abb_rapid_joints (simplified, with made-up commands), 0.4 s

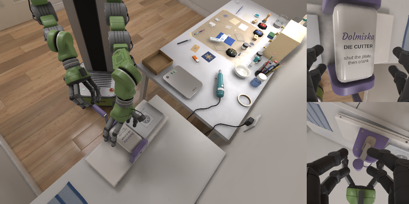R joints -30 19 50 61 154 89 31, 679 146 173, 70 41 -58, -69 57 -44, 30, tips 18 -23 147, 18 23 147, -18 23 147, -18 -23 147. L joints 9 71 -2 48 148 119 -85, 786 277 136, 38 -8 -92, 72 -60 35, 115, tips 18 66 146, 18 -65 147, -18 -66 147, -18 65 147. Torso joints 534. Camera 1012 312 771, -50 14 -86, 4 99 14
T_ROB_R: MoveAbsJ [-29.8,18.9,50.1,60.5,154.0,89.2,31.1], v10, fine, tool0;
T_ROB_R: g_MoveTo 29.9;
T_ROB_R: Set_thumb [18.4,-23.0,146.7];
T_ROB_R: Set_index [18.4,22.9,146.5];
T_ROB_R: Set_middle [-18.4,22.9,146.5];
T_ROB_R: Set_ring [-18.4,-22.6,146.6];
T_ROB_L: MoveAbsJ [9.2,71.3,-1.6,48.0,147.9,118.6,-84.9], v10, fine, tool0;
T_ROB_L: g_MoveTo 114.6;
T_ROB_L: Set_thumb [18.4,65.6,146.5];
T_ROB_L: Set_index [18.4,-65.1,146.9];
T_ROB_L: Set_middle [-18.4,-65.7,147.1];
T_ROB_L: Set_ring [-18.4,65.3,146.6];
Set_torso [533.9];

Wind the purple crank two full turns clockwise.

T_ROB_R: MoveAbsJ [-30.2,20.7,48.9,59.1,154.1,88.0,31.8], v30, fine, tool0;
T_ROB_R: Set_thumb [18.4,-23.2,146.7];
T_ROB_R: Set_index [18.4,22.6,146.4];
T_ROB_R: Set_middle [-18.4,22.6,146.4];
T_ROB_R: Set_ring [-18.4,-22.6,146.4];
T_ROB_L: MoveAbsJ [9.4,69.5,-2.0,49.0,150.1,116.2,-83.6], v50, fine, tool0;
T_ROB_L: g_MoveTo 115.0;
T_ROB_L: Set_thumb [18.4,65.3,147.0];
T_ROB_L: Set_index [18.4,-65.7,147.2];
T_ROB_L: Set_middle [-18.4,-65.6,147.2];
T_ROB_L: Set_ring [-18.4,65.3,146.9];
